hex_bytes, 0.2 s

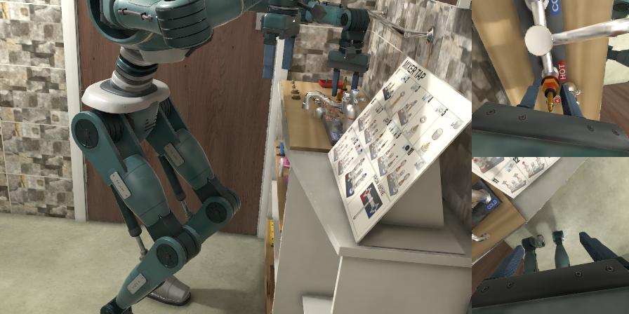R 111 235 1096, 0 100 0, -42 0 -91, 110. L 338 357 1387, 0 100 0, -90 0 43, 40. Base. Camera 1204, 3 38 92, 100 -7 0

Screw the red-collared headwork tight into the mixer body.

8008008008008008000008068017FA8037FF29CA1F800800800
